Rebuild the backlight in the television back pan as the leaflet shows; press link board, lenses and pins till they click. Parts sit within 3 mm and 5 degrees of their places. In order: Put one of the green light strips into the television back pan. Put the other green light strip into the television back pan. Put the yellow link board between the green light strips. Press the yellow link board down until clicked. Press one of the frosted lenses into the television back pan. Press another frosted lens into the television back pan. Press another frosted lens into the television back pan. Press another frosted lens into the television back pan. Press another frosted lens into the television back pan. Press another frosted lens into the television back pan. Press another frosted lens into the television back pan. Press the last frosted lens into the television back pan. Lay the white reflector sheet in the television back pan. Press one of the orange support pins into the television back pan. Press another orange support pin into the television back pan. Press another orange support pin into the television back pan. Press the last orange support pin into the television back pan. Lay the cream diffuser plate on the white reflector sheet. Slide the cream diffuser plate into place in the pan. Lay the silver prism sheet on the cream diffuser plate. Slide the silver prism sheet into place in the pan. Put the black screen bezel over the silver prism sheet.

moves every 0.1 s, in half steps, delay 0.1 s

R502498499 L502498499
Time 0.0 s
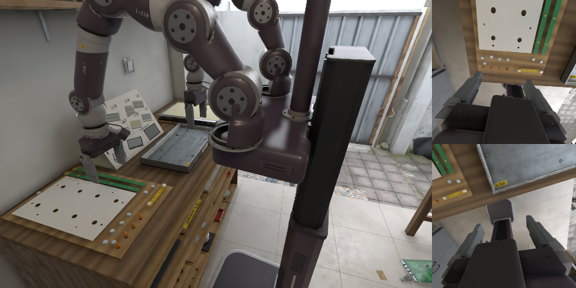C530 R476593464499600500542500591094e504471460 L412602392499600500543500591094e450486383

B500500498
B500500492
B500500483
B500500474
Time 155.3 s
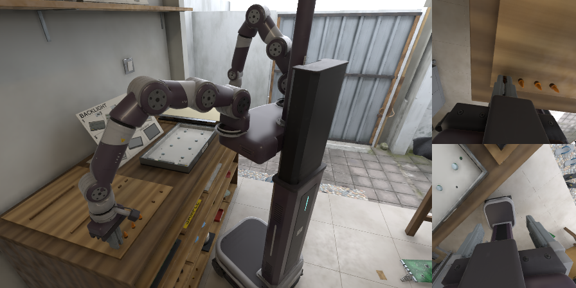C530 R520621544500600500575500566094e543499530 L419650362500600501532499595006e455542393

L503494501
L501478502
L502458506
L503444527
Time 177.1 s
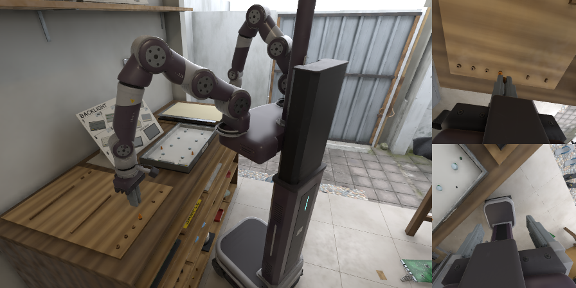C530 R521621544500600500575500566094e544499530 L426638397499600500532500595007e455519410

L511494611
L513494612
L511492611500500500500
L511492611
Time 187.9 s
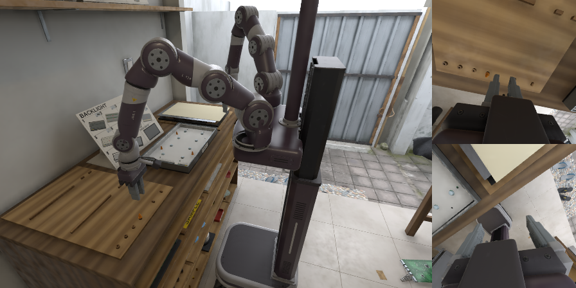C530 R517622570499600499568501574094e533499546 L425638403499600501524499597022e461521408

L514524442497510499500
R502500499500500500500 L508528468498506501500
L504520486
hold
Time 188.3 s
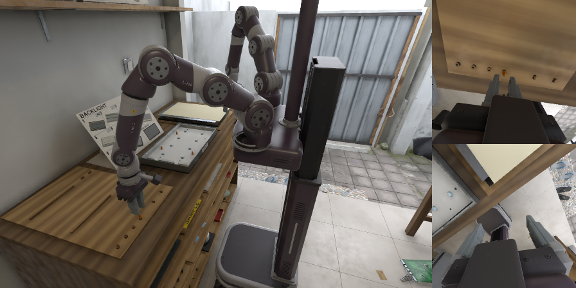C530 R518621571499600500569500573094e533500547 L428643390500600500532500595022e461524399

hold
hold
hold
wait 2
L501512502
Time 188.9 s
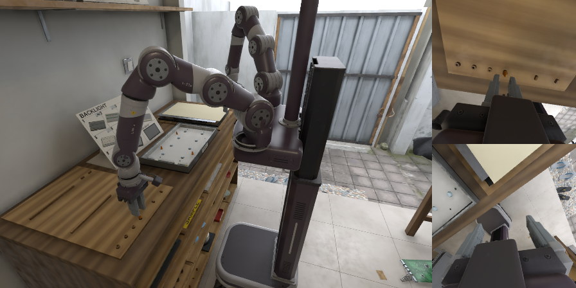C530 R518621571499600500569500573094e533500547 L428644390499600500532500595022e460525399

L499528504
L499532504499500498500
L501524502
L500512500
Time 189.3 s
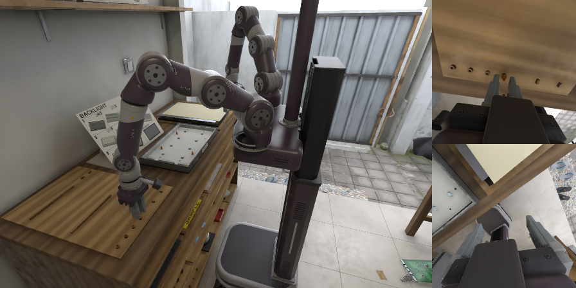C530 R518621571499600500569500573094e533500547 L428648391500600500532500595022e458529399

L502504499
hold
hold
hold
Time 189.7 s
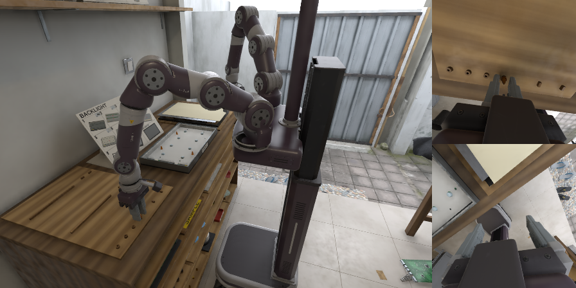C530 R518621571499600500569500573094e533500547 L428650391501600500532500595022e457530399

L502498499501500502478
hold
hold
hold
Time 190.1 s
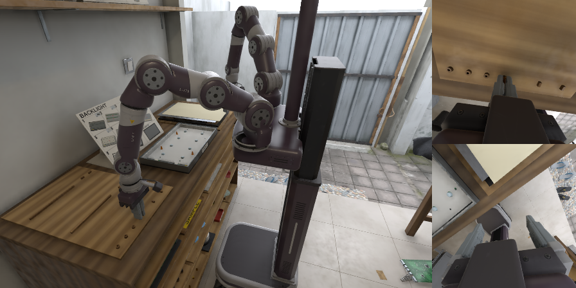C530 R518621571499600500569500573094e533500547 L428650391500600500532500595007e457530399

L500486500
L500466500
L507450514
L519442542
L527450573
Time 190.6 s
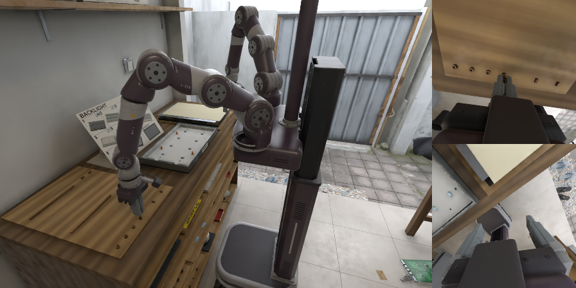C530 R518621571499600500569500573094e533500547 L428645392499600500532500595007e460525400

L535470594
L539486605
L539492607
L541494606
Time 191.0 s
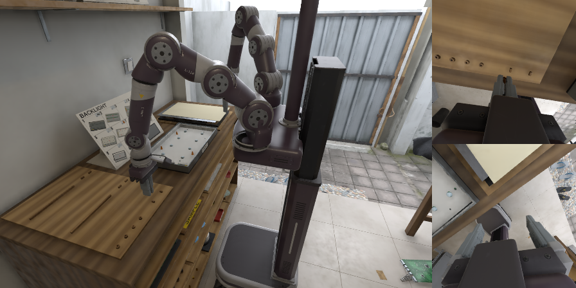C530 R518621571499600500569500573094e533500547 L433638407499600499532501595007e463517412

L542494608
L542494608
L540494609
L541494606
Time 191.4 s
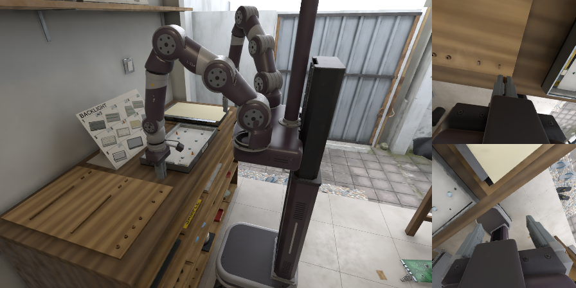C530 R518621571499600500569500573094e533500547 L442636432499600499532501595007e467514428

R502498499 L539494607
L539494607
L539494607
L540494609502500499500
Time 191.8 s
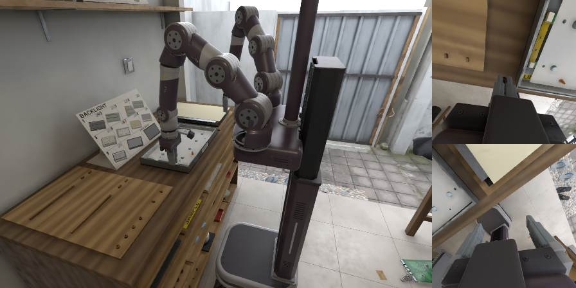C530 R518622571499600500569500573094e533500547 L449636452499600499532501595007e472513444

L540494609
L539494607
L539494607
L539496607
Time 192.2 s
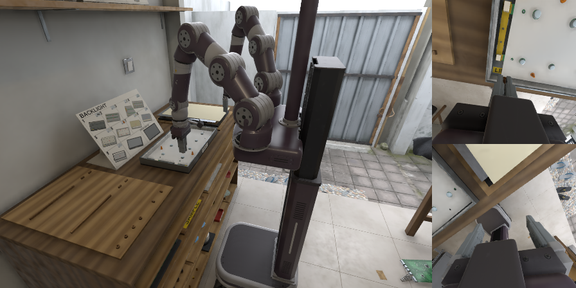C530 R518622571499600500569500573094e533500547 L458634477499600499532501595007e481513458

L540496609
L540494609502500499500
L538494610
L537494608
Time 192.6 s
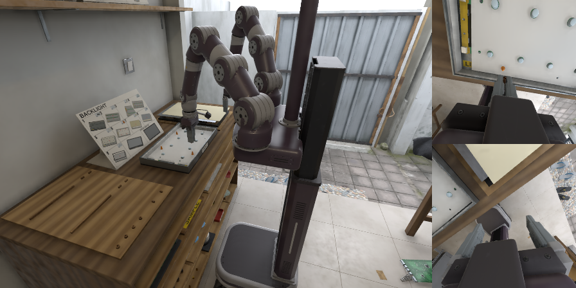C530 R518622571499600500569500573094e533500547 L466633500499600499532501595007e489517470

L539496607
L539498605
L537502601
L533512588
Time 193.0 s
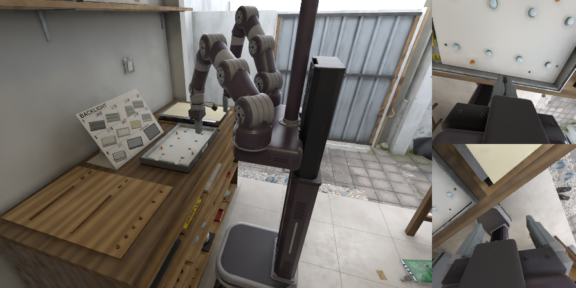C530 R518622571499600500569500573094e533500547 L473632519499600499531501595007e495524480

L527528571
L517538549
L509540525
L505532507
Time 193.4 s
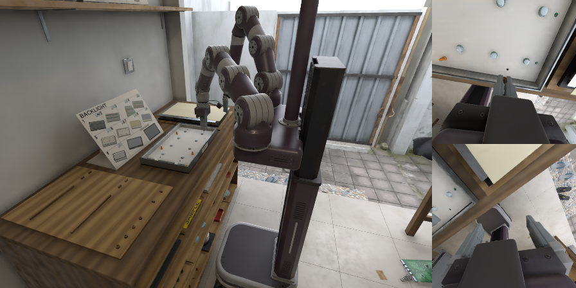C530 R518622571499600500569500573094e533500547 L479637537499600499531501595007e499535488

hold
hold
hold
hold
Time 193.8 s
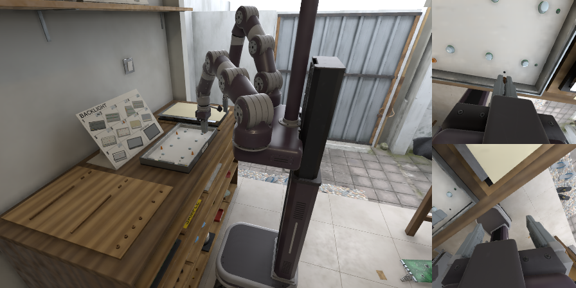C530 R518622571499600500568500573094e533499547 L479641538499600500531500595007e499539489

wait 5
L501498496
hold
hold
hold
L499514498
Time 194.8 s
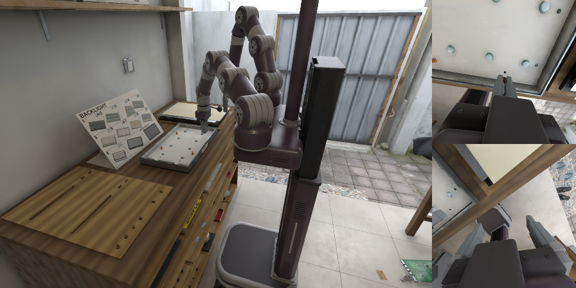C530 R518622571499600500569501573094e533500547 L479641538499600500531500595007e499538489

L500528500
L501532497
L501526497
L501518497
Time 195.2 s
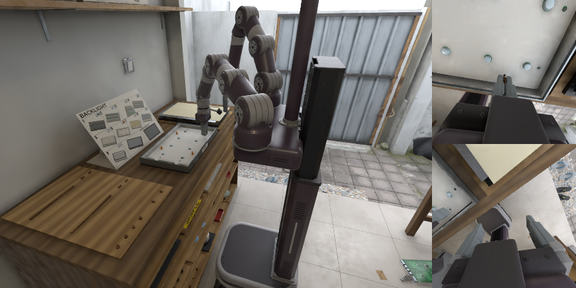C530 R518622571499600500569501573094e533500547 L479646538500600500531500595007e498542490

L501514497
L501512497
L501512497
L501518497
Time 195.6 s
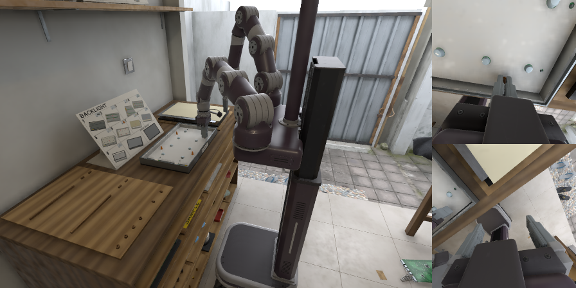C530 R518621571499600500569501573094e533499547 L479649538499600500532500595007e498545490

L501522497
L501522496
hold
hold
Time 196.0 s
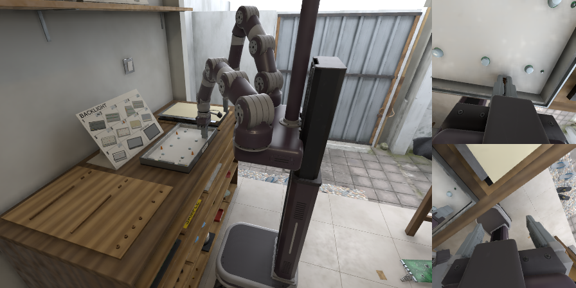C530 R519621571499600500568501573094e533500547 L479650538499600500531500595007e498546491

L501508496
L501502496
L501500496
hold
